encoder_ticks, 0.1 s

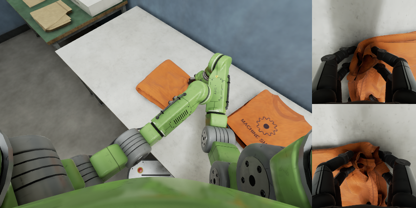R joints 9 -1 41 69 146 122 -84, 554 -233 22, 18 12 -98, -79 -57 -22, 41, tips 18 -29 146, 18 29 147, -18 29 147, -18 -29 147. L joints -51 0 52 48 118 129 50, 420 -112 22, 18 20 -96, 64 72 27, 29, tips 18 23 147, 18 -22 147, -18 -23 147, -18 22 147. Torso joints 697. Base. Head 0 63. Camera 96 -1 723, 45 0 -89, 0 -100 0
2146,2033,2512,2828,3714,3436,1090,41,18,-29,146,18,29,147,-18,29,147,-18,-29,147,1469,2052,2644,2597,3385,3516,2614,29,18,23,147,18,-22,147,-18,-23,147,-18,22,147,697,0,0,2048,2048,2766

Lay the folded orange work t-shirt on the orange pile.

2152,2034,2507,2830,3733,3426,1081,37,18,-26,146,18,25,146,-18,27,147,-18,-25,146,1469,2054,2642,2595,3382,3514,2615,27,18,21,147,18,-21,147,-18,-21,147,-18,21,147,697,0,0,2048,2048,2765
